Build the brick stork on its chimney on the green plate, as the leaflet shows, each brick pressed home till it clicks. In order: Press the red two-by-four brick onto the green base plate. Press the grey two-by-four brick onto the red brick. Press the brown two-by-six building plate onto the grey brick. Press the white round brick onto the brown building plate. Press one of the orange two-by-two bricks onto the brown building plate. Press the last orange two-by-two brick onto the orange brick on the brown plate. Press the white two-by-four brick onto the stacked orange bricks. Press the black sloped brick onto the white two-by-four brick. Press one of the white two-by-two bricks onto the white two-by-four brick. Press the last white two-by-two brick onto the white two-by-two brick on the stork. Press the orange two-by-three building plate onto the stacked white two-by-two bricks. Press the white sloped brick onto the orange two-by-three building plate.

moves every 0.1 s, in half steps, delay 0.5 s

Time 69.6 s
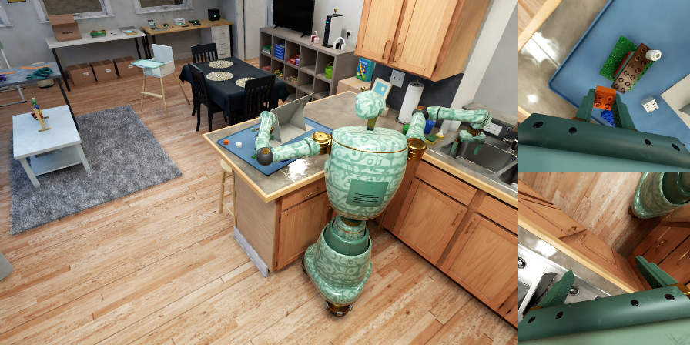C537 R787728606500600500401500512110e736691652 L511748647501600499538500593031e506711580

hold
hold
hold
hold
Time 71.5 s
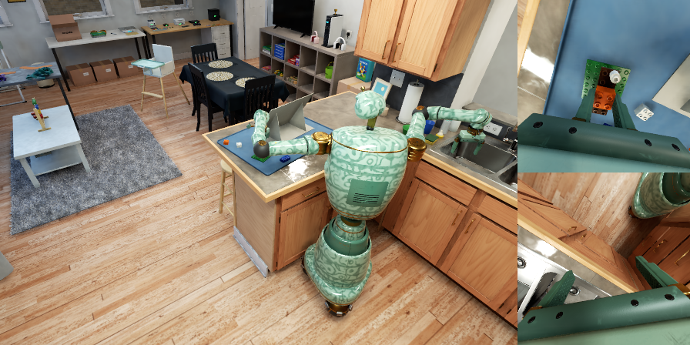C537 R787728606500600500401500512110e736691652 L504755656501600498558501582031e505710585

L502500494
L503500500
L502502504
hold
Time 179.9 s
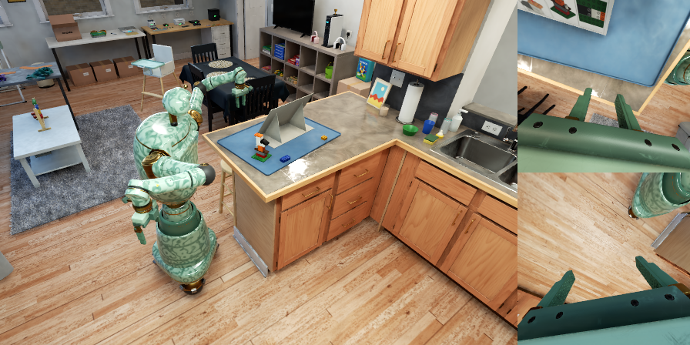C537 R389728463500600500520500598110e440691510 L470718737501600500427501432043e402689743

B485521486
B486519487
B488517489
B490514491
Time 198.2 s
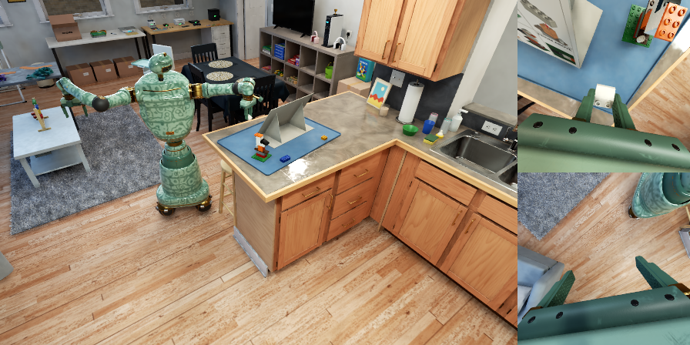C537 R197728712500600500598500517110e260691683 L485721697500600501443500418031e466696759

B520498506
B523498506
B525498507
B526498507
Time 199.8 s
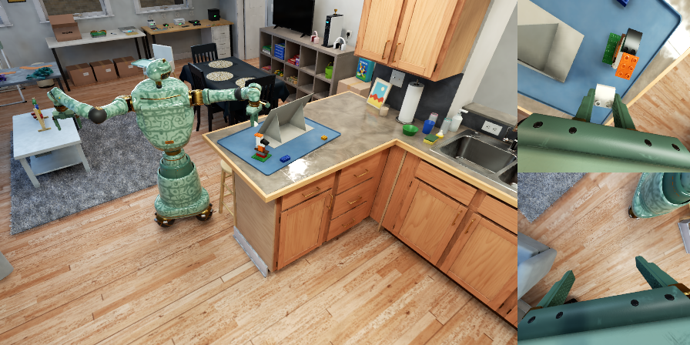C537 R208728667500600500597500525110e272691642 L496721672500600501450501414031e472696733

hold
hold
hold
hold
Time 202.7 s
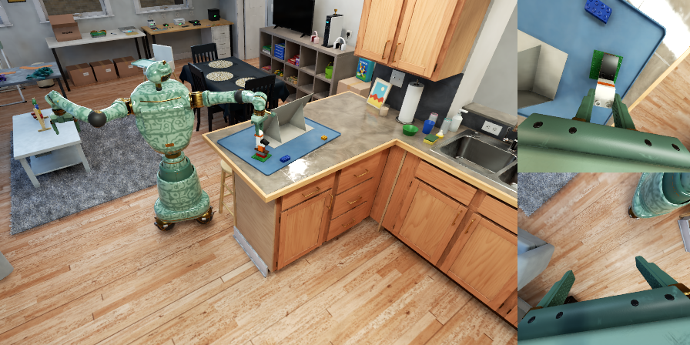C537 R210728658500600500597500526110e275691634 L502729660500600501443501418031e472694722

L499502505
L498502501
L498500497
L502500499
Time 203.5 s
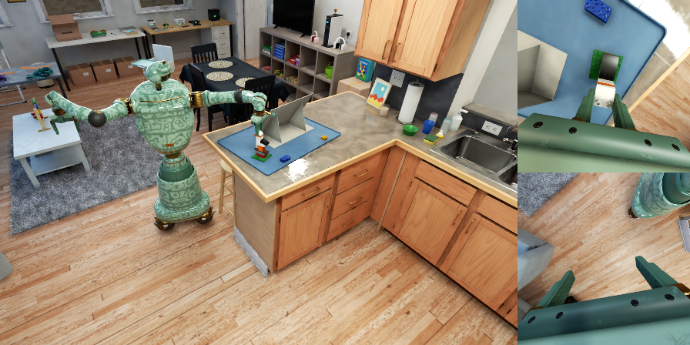C537 R210728658500600500597500526110e275691634 L502729660500600501443501418031e472694722

L502504499
L503510498
L503516498
L503520498
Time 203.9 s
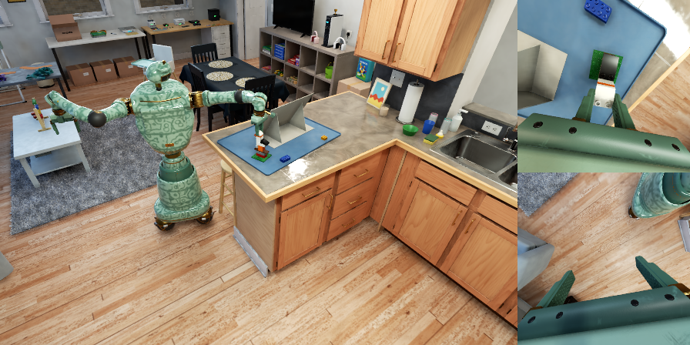C537 R210728658500600500597500526110e275691634 L502729660501600500444501417031e472695722

L503518498
L504518500
hold
L504510500
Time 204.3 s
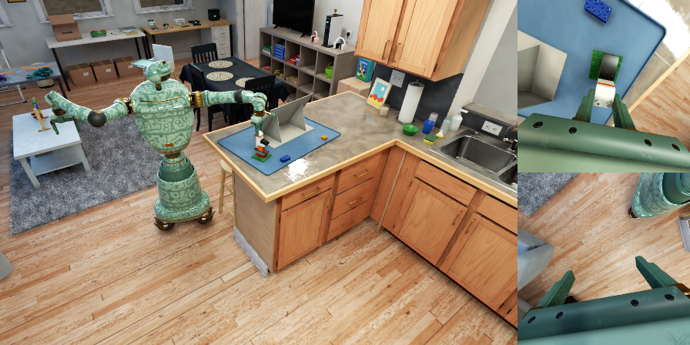C537 R210728659500600500597500526110e275691634 L502730660501600500443501418031e472695722

L504502500
hold
L502502499
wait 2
L502502499502500499540
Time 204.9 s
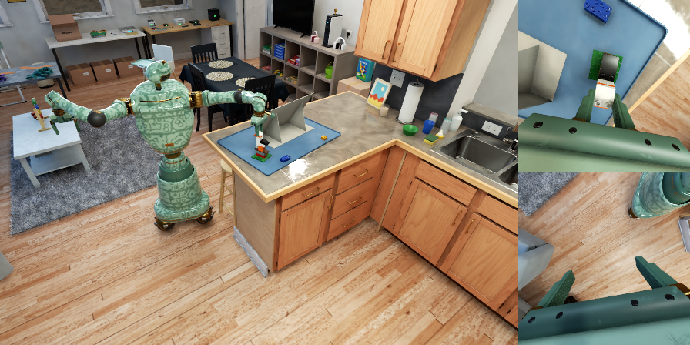C537 R210728658500600500597500526110e275691634 L502730660500600501443501418031e472695721

L502502499500500500540
L503500501499500498540
L501498502499500498516
hold
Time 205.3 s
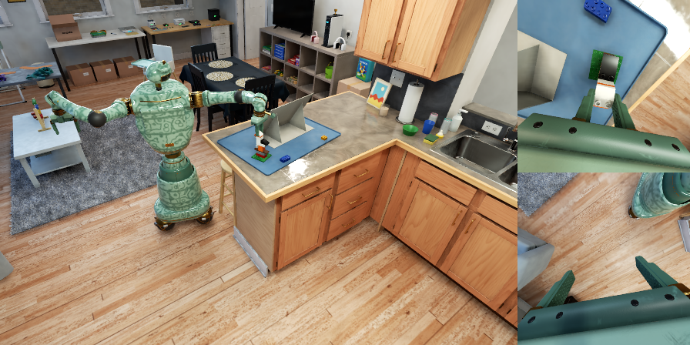C537 R210728658500600500597500526110e275691634 L502730660500600501443501417031e472695721

hold
L500496500
L498482501
L496462505
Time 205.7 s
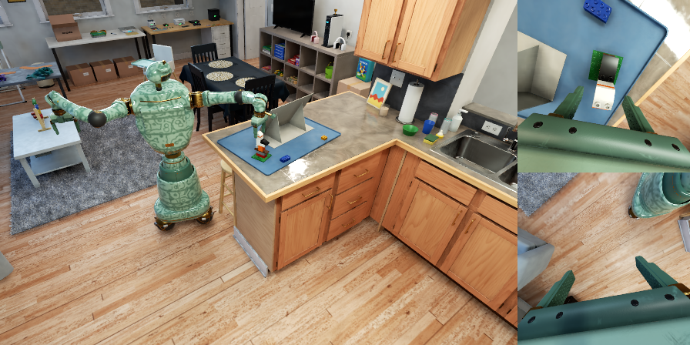C537 R210728658500600500597500526110e275691634 L503730659501600501443501418080e472695721

L481446516
L462436530e499460533
L441434549e501456560
L424436564
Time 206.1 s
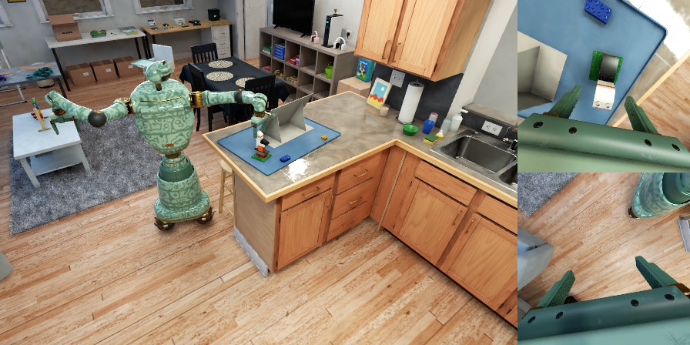C537 R210728658500600500597500526110e275691634 L503728659501600501443501418079e472694721

L419446567
L423456562
L441468545
L459480532
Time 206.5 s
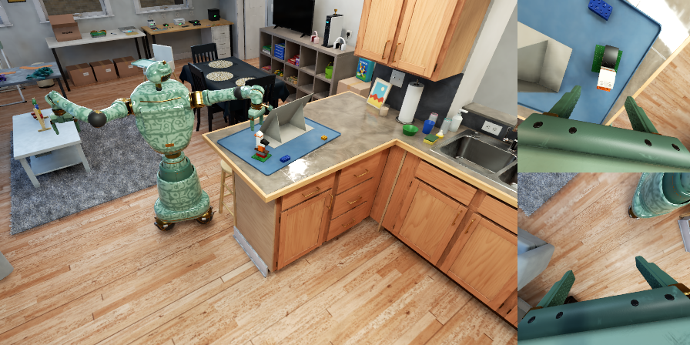C537 R210728658500600500597500526110e275691634 L495716665501600501443501418079e472687728

L478490518
hold
hold
hold
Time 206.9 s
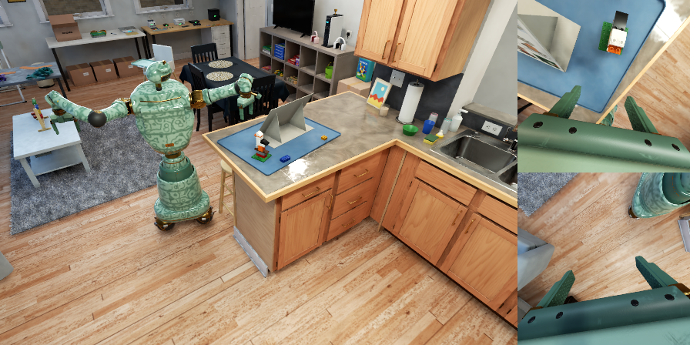C537 R210728658500600500597500526110e275691634 L480706677501600500443501418079e472685741

hold
hold
hold
hold
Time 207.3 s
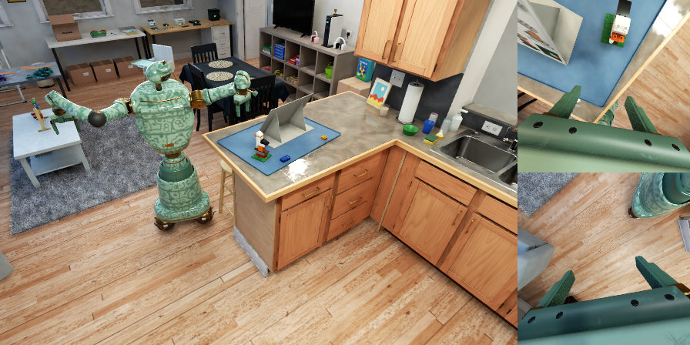C537 R210728658500600500597500526110e275691634 L477705679500600501443501418079e472685742

hold
hold
hold
hold
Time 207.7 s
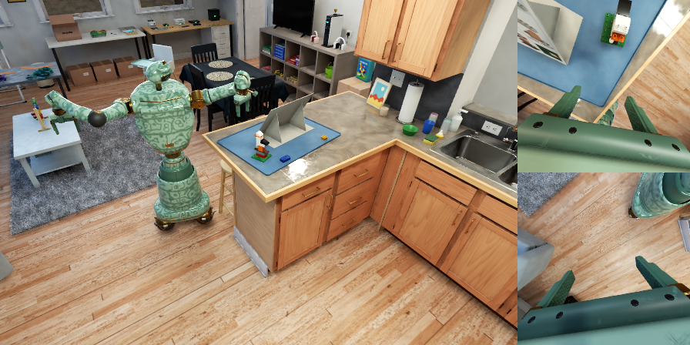C537 R210728658500600500597500526110e275691634 L477705679500600501443501418079e472685742

hold
hold
hold
hold
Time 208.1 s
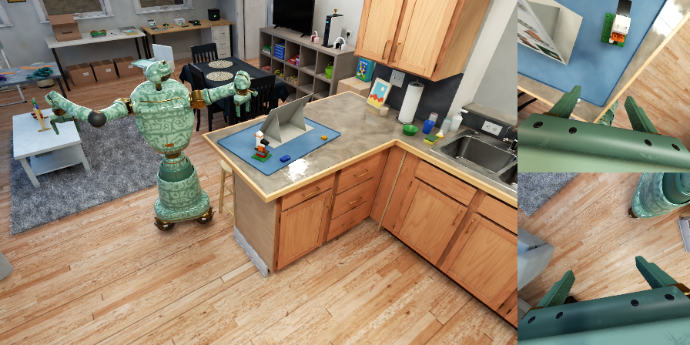C537 R210728658500600500597500526110e275691634 L477705679500600501443501418079e472685742

done
